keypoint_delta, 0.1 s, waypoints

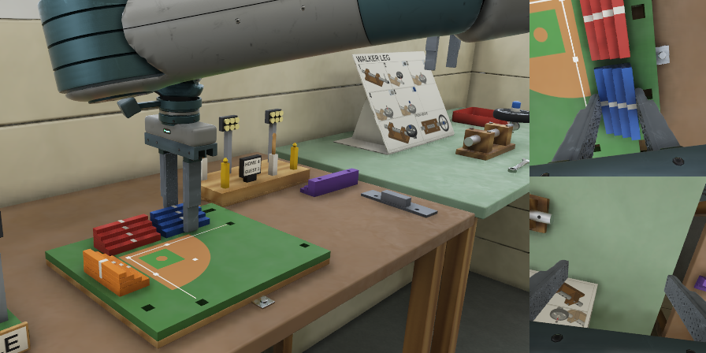R 439 101 1322, 0 100 0, -63 0 -78, 128. L -126 331 817, 0 100 0, -72 0 70, 43. Base. Camera 367, 1 29 96, 100 -4 0

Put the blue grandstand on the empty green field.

R500500499499499501499500501 L500500500494499507507499494 B500500500
